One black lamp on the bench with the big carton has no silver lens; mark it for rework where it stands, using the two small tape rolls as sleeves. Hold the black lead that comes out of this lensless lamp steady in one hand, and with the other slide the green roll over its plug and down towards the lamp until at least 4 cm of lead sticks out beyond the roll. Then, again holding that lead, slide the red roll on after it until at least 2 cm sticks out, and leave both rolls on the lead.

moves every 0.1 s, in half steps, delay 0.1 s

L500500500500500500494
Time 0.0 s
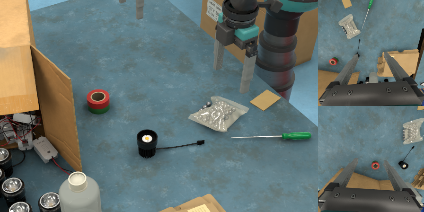C542 R485690548500600501552501415080e501640613 L541679465499600500552500415080e605631482

R494508494496496504500 L494514504498502506500
R486522486492490508500 L486534512494506514489
R479536477488486514500 L479556519491510522500
R473546471485482518500 L471570525489512526490
R469550467483480521500 L469576527489514530500
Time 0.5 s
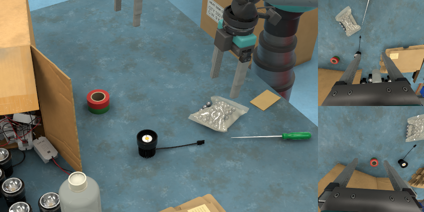C542 R483694545494600495557499418080e500642613 L538686467490599496548501412065e610634480

R469550465483478521500 L469576529487514532491
R469550465483478521500 L469576529487514532500e536534493
R469550465481480521500 L467576529489514532490e526530495
R469550465479480519500 L467574529489514532500
R471548465479478519500 L469574529487514532491
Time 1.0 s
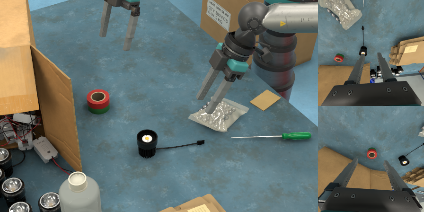C542 R474708536479595477572499431080e498651616 L529706475461591488536503407038e619644477

R471548465479478517500 L471570529487514530500
R473548465476478515500 L473564529489512528496
R471548467476480515500 L473564521491510524500
R473546467478480515500 L472568515493508518500
R477540469480482515500 L476566507496506510500
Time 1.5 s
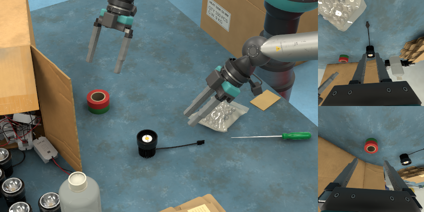C542 R466723526472583451586499449080e498662620 L520727482436575485524501403026e620655477

R481532477484486510500 L480558501
R490518486490492506500 L488540496498500502500
R496506494
hold
L500498500
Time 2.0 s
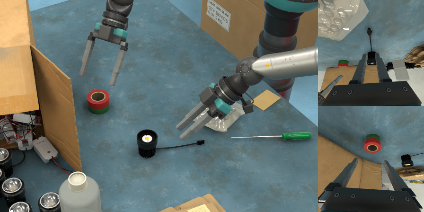C542 R463729521472575441590500457080e499669620 L517738483433572485522500402026e615663477

hold
R500516498 L492514498
R502540496 L482534493500502500500
R502556494 L480542493
R502554494 L488534496e476516505
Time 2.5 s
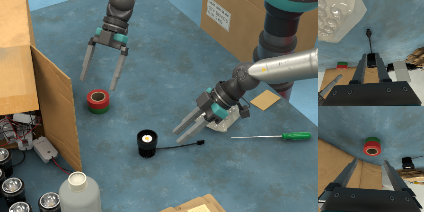C542 R463734521472576441590500457080e500670618 L514742482433573485521500402026e612665477

R500546496 L496524500
R498540494 L500518500
R498528496 L500514500
R500512498
hold
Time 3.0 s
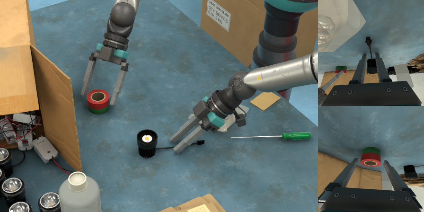C542 R463744519472575441590500457080e502676614 L513748482433572485521500402026e609668478

hold
hold
L500502500
L500504500
hold
R498500500
L500504500
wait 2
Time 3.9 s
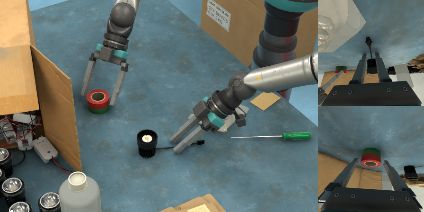C542 R463745519472575441590500457080e502677614 L513748482432572485521500402026e609668478

L498502500
R500500500500500500460 L496502498500500500475
R500500500500500500460
R500500500500500500460 L496500500
R500500500500500500460
R500500500500500500460
R500500500500500500490
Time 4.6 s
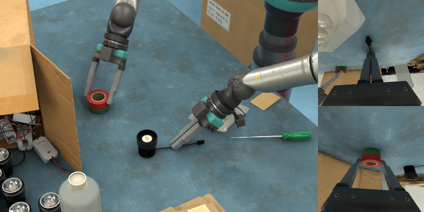C542 R463744519472575441590500457061e502677614 L513748482433572485521500402002e609668478

R500500500500500500490
R500500500500500500490
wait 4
R500484500 L500500500502500492500
R504468498500498500500 L500500500504500484500
R516470490500494500500 L500500500505500476500
R529484481500492500500 L500500498505500470500
